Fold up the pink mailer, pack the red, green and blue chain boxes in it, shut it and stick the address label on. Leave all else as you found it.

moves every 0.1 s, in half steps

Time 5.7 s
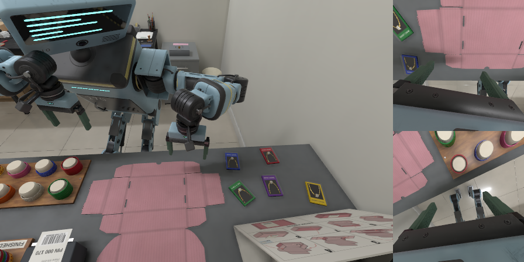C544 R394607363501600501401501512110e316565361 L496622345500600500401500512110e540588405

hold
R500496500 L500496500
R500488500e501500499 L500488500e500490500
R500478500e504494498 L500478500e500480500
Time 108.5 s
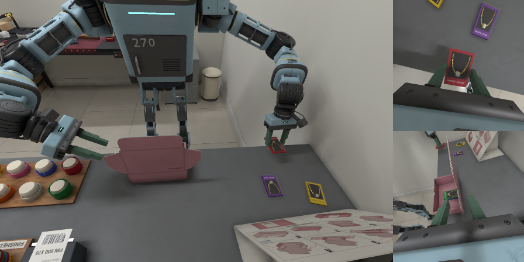C544 R436599330581557508510500400044e352563393 L584631371504598479401500484055e594563457

L500500500500500500497
L500500500500500500497
L492500499500500500497
L451496493500502500497
L403492483500502500497
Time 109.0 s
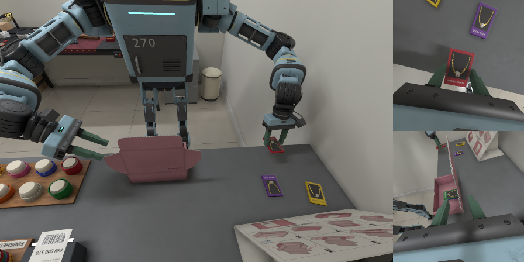C544 R437599330581558508510500400044e352563393 L580631370503598479401500485055e593564456

L379488481500502500497
L375488480500502500500e471528451
L375488480500504500500
L379488481
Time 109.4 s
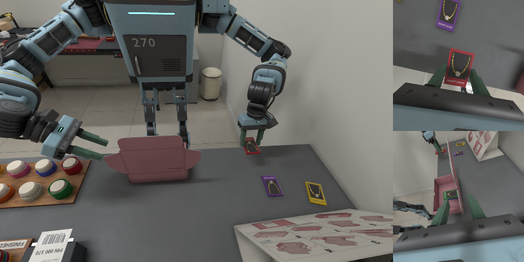C544 R437599330581557508510500400044e352563393 L554628365503598479401500486055e587570445

L377490482
L377490480500502502500
L377490480500504502500
L379488481
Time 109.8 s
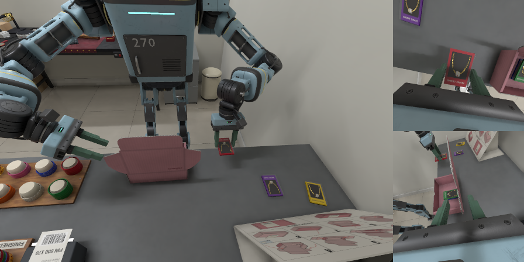C544 R437599330581558508510500400044e352563393 L528626361502598479401500488055e575578432

L379490481500502500500e427518432
L382492479500502500500e423512433
L384496479
L388498478500502500500
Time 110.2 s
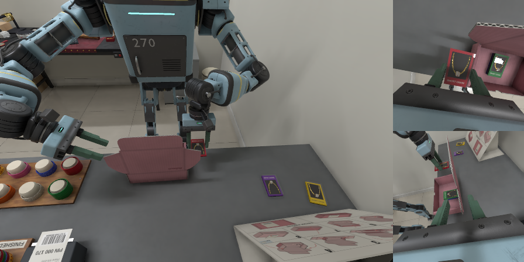C544 R437599330581558508510500400044e352563393 L502624357502598479401500489055e558582418

L392502474500502500497
L394506472500500500497
L402518475500500500497
L412532478498500500497
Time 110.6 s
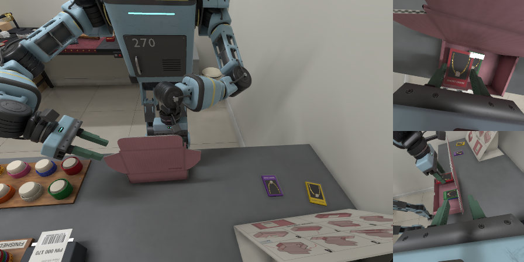C544 R437599330581558508510500400044e352563393 L479626351502598480401500490055e538583409

L433552485498500502497e439508489
L453566493500500502497
L476562497500500500497
L492546499500500500497
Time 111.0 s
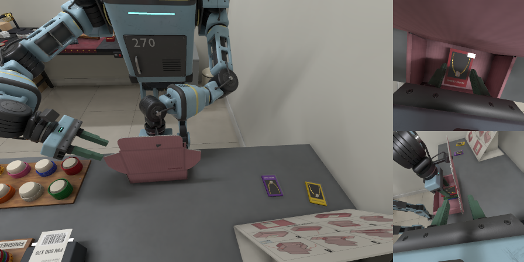C544 R437600330581558508510500400044e352563393 L468638349503598480401500490055e527585408

L500524500498500502497
L502508500498500502497
L502502500500500500497
hold
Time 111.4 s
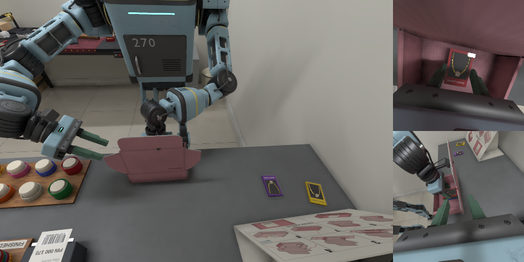C544 R437599330581557508510500400044e352563393 L469642349502598479401500490055e527587409

hold
L500500500500500500519
hold
hold
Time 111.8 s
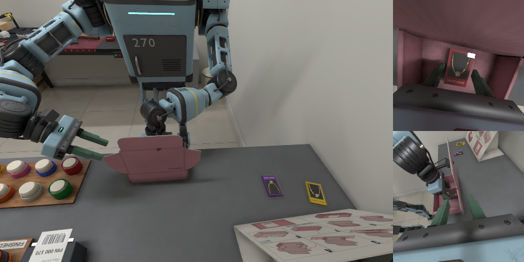C544 R437599330581557508510500400044e352563393 L468642349502598479401500490064e527587409

hold
L502494500
L512462503
L525430507
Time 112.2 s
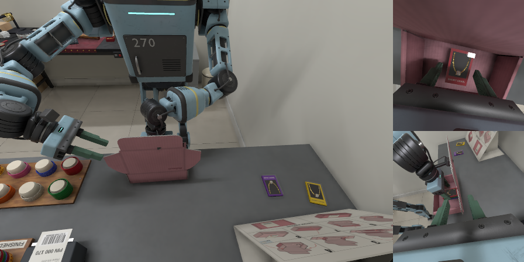C544 R436600330581557508510500400044e352563393 L469638349502598479401500490074e528586409

L547428511
L572444518e572484508
L598464523e592488522
L612476526500502500471e601490537
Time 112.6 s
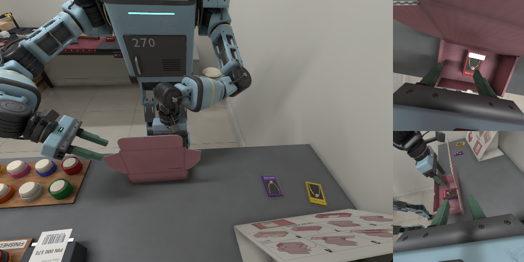C544 R436599330581557508510500400044e352563393 L481626352502598479401500490074e543583411

L606480526500512504500
L585474517495524510500
L550466503492542517500
L523458494487558523500
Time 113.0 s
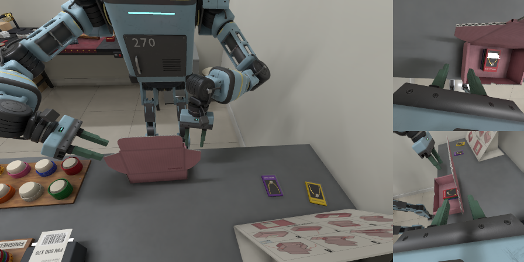C544 R437599330581557508510500400044e352563393 L502620357491597476401492508045e563580421

L511454489485566525500
L509454489485566525500
L508456485483566526500
L506458483481566526500
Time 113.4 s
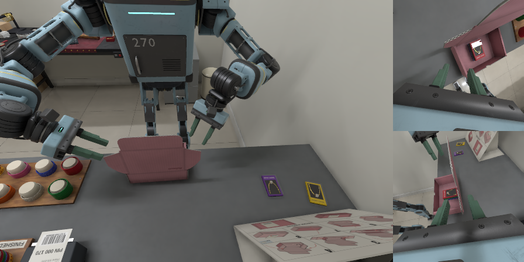C544 R437599330581557508510500400044e352563393 L504610354461589477419479555045e572575426

L504464478477564526500
L503468472473562525500
L498474464469558527500
L495478455464556530500
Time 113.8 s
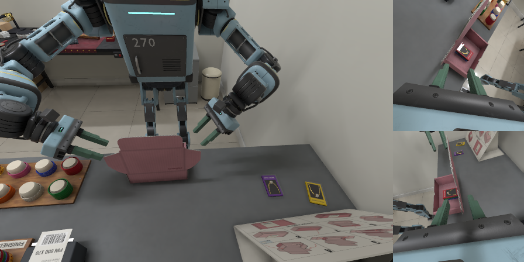C544 R437599330581558508510500400044e352563393 L505603348436575485456480588045e571575425

L491484451458554532500
L491488451459548530500
L493494469474528517500
L497498488489510505500
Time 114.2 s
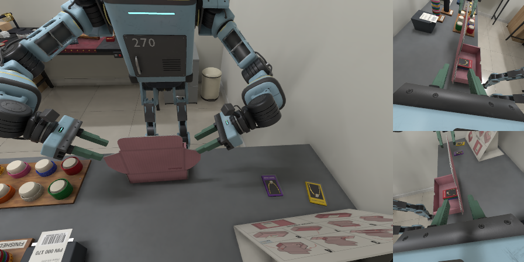C544 R437600330581558508510500400044e352563393 L503600339418557492489499599045e563577418

hold
hold
R514530498500496500496 L492532499500498500496
R527560497500494500500 L482562498
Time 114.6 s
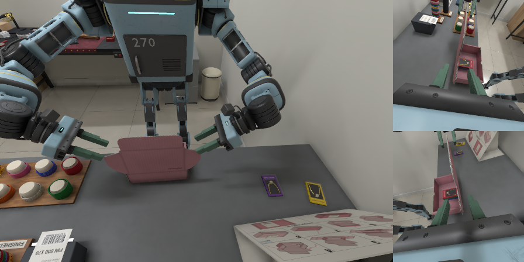C544 R437600330581557508510500400043e354564392 L503600338418557492490500599044e562578418

R530576499 L478576498
R522566498500500500460 L482564498500500500460
R510540501500500500500 L488542501
R502514500
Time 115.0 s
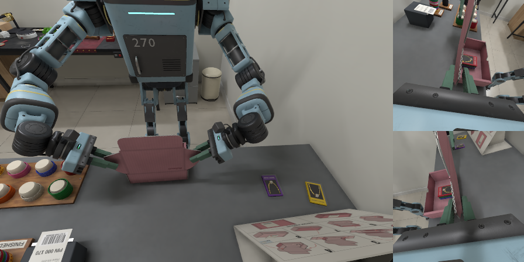C544 R442615330581557510512500401011e361571392 L499616338418557492490500599012e557583419

R500500500
hold
hold
R500502502500502500500e492494499 L500500500500494500500
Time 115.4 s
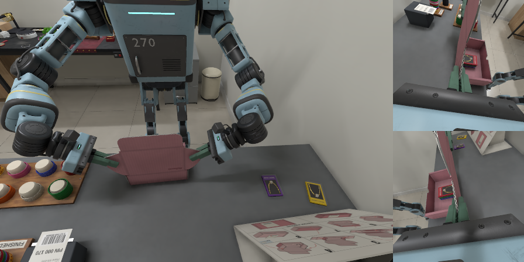C544 R442615330581557510512500401002e361571392 L499616338418557491489500599002e557583419

R500502504500518500500 L500500504500472498500e534514538
R501502506500534500500 L499502510500448498500
R501502510500540500500 L497502512500440500500
R501502510500538500500 L495502510502440500500
